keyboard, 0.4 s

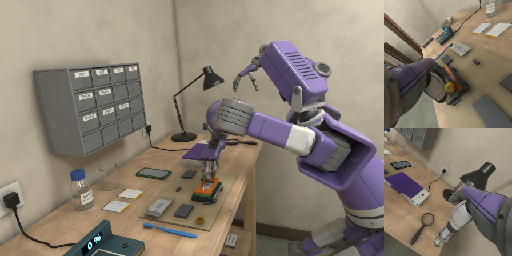R 280 184 1387, 0 100 0, -96 0 29, 96, tips 15 -12 123, 21 106 124, 4 106 125, -13 107 122. L 39 430 882, 0 100 0, 51 0 86, 24, tips 14 -27 124, 24 -66 125, 6 -67 125, -10 -41 65. Base. Camera 497, -2 26 96, 100 8 0

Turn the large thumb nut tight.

L> a1 e18 x16 thumb 0 -4 -1 index 0 4 0 middle 0 3 0 ring 0 0 -3
